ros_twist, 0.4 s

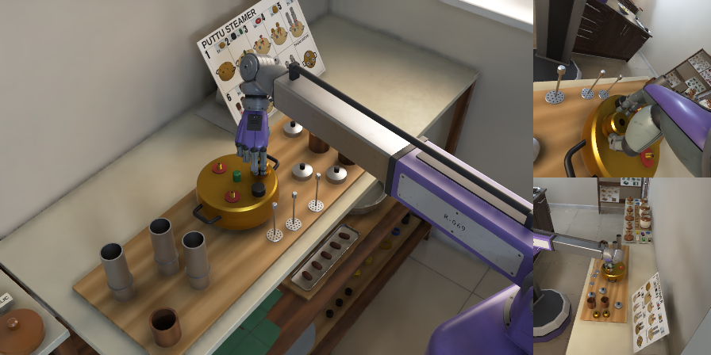R 739 203 131, 0 0 -100, -83 56 0, 39, tips 15 20 122, 24 73 123, 6 74 123, -8 31 78, -18 32 70. Base. Camera -201 689 1148, 62 -33 -71, -48 -88 -1

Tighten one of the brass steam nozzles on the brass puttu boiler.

twist: {linear: {x: 0.000, y: -0.001, z: -0.001}, angular: {x: -0.01, y: 0.00, z: -1.10}}
gripper: {position: 0.020}
thumb: {thumb_x: 0.007, thumb_y: 0.088, thumb_z: -0.028}
index: {index_x: -0.004, index_y: -0.052, index_z: -0.007}
middle: {middle_x: -0.003, middle_y: -0.048, middle_z: -0.013}
ring: {ring_x: 0.000, ring_y: -0.003, ring_z: -0.013}
little: {little_x: 0.005, little_y: -0.001, little_z: -0.015}
cmd_vel: {linear: {x: 0.000, y: 0.000}, angular: {z: 0.000}}
